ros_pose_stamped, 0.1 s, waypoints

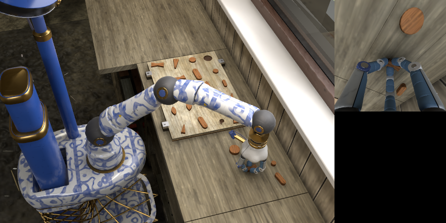R 550 -282 818, 0 1 -100, 100 9 0, 10, tips 0 -14 147, 11 6 147, -11 6 147. Base. Camera 90 -921 1943, 16 64 -75, 97 -25 0
pose: {position: {x: 0.5499, y: -0.2817, z: 0.8178}, orientation: {x: -0.674, y: -0.739, z: -0.002, w: 0.003}}
gripper: {position: 0.0099}
thumb: {thumb_x: 0.0000, thumb_y: -0.0140, thumb_z: 0.1469}
index: {index_x: 0.0110, index_y: 0.0057, index_z: 0.1469}
middle: {middle_x: -0.0111, middle_y: 0.0057, middle_z: 0.1468}
base: {forward: 0.0000, left: 0.0000, turn_left: 0.000}

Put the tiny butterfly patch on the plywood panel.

pose: {position: {x: 0.5499, y: -0.2817, z: 0.8178}, orientation: {x: -0.678, y: -0.735, z: -0.001, w: 0.001}}
gripper: {position: 0.0000}
thumb: {thumb_x: 0.0000, thumb_y: -0.0093, thumb_z: 0.1446}
index: {index_x: 0.0014, index_y: 0.0018, index_z: 0.1418}
middle: {middle_x: -0.0022, middle_y: 0.0018, middle_z: 0.1419}
base: {forward: 0.0002, left: -0.0001, turn_left: 0.000}
